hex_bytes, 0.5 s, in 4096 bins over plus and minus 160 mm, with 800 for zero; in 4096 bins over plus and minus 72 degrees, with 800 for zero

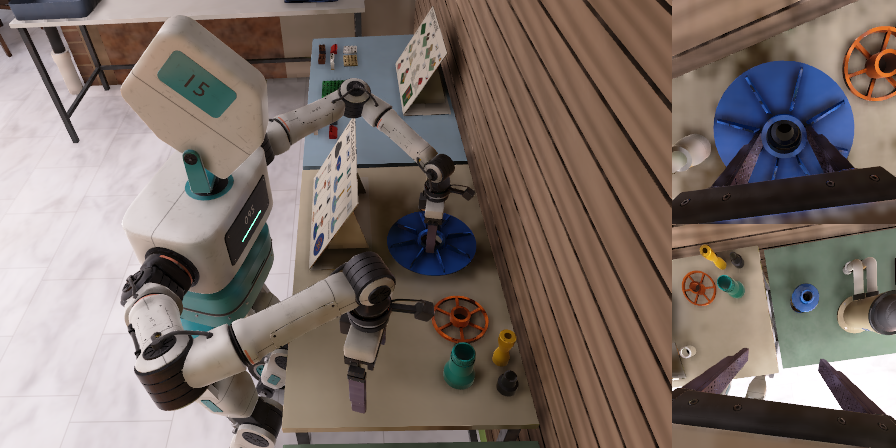R 18 852 483, 0 100 0, -30 0 -96, 128. L 226 1135 1069, 0 100 0, -22 0 -97, 80. Base. Camera 1212, -3 71 71, 100 5 0

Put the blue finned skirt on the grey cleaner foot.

8008008008008008000007F981797880080080074D800800800
